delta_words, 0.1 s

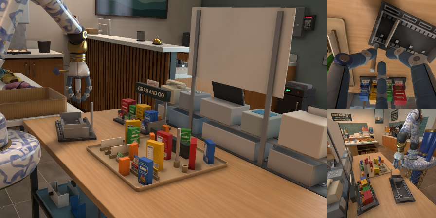R -322 319 1319, 2 100 0, -20 0 98, 19, tips 0 -18 147, 15 9 146, -15 9 146. Base. Camera 491, 1 25 97, 100 -5 0

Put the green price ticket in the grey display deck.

R right 40 up 12 near 46 cw 14 open 1t500500500i500500500m500501500 B500500500
